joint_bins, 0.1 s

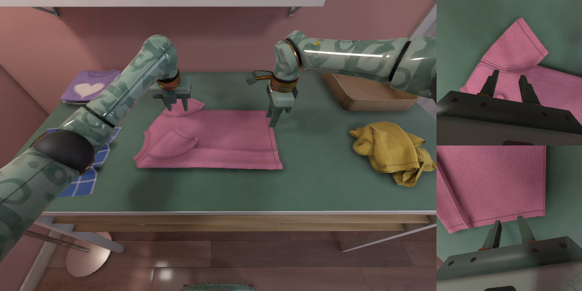R joints 107 24 -110 70 -106 90 -73, 612 -173 49, 0 0 -100, 100 0 0, 35. L joints 74 12 -46 68 80 -120 -103, 665 138 55, 26 1 -97, 1 -100 0, 44. Torso joints 249. Base. Head 0 52. Camera 180 0 456, 62 0 -78, 0 -100 0

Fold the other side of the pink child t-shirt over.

128 128 128 128 128 128 128 81 128 128 128 128 128 128 128 101 128 135 128 128 128 128
